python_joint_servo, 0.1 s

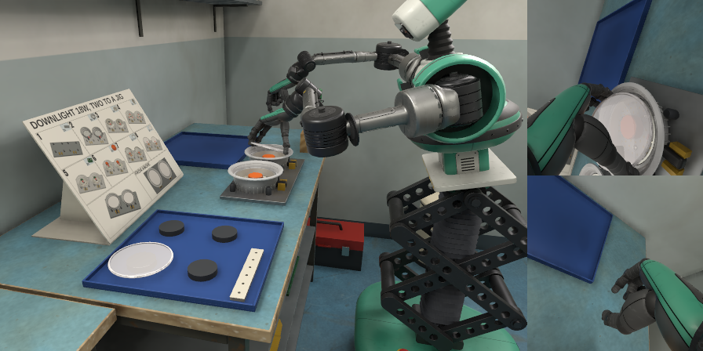R joints 127 70 -113 105 68 -61 52, 595 -336 901, 1 -1 -100, 98 -18 1, 18, tips 15 23 124, 15 70 126, 6 44 75, -10 40 66, -21 39 59. L joints 89 22 -80 104 38 -85 43, 553 -22 852, 18 29 -94, -87 50 -1, 96, tips 15 21 119, 21 -113 121, 4 -111 123, -13 -108 121, -28 -103 103. Torso joints 160. Base. Camera 279 1169 1229, 22 -91 -36, -97 -24 0
right.servo_j([2.216, 1.219, -1.972, 1.833, 1.193, -1.073, 0.901])
right.gripper.move(0.018)
right.move_thumb(0.015, 0.023, 0.124)
right.move_index(0.015, 0.070, 0.126)
right.move_middle(0.006, 0.044, 0.075)
right.move_ring(-0.010, 0.040, 0.066)
right.move_little(-0.021, 0.039, 0.059)
left.servo_j([1.557, 0.381, -1.399, 1.818, 0.660, -1.490, 0.747])
left.gripper.move(0.096)
left.move_thumb(0.015, 0.021, 0.119)
left.move_index(0.021, -0.113, 0.121)
left.move_middle(0.004, -0.111, 0.123)
left.move_ring(-0.013, -0.108, 0.121)
left.move_little(-0.028, -0.103, 0.103)
torso.move(0.160)
base.move(0.000, 0.000, 0.000)

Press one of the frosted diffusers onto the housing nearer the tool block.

right.move_index(0.016, 0.069, 0.126)
right.move_little(-0.021, 0.039, 0.060)
left.servo_j([1.557, 0.380, -1.398, 1.817, 0.661, -1.491, 0.746])
left.move_thumb(0.015, 0.023, 0.117)
left.move_index(0.021, -0.114, 0.119)
left.move_middle(0.004, -0.114, 0.121)
left.move_ring(-0.013, -0.111, 0.120)
left.move_little(-0.028, -0.106, 0.101)
